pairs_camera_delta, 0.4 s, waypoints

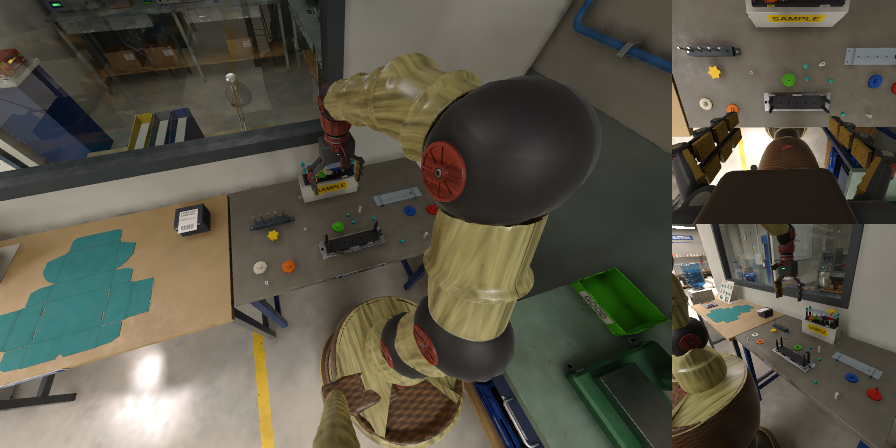R 2 -128 739, 0 54 84, 95 -27 17, 132. Base. Camera 891, 0 -54 -84

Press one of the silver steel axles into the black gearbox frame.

position x=-94 y=+5 z=+27 rotation rx=-0.2 ry=-9.7 rz=-15.8 grip=-40 | base forward=+0 left=+0 turn_left=+0.0
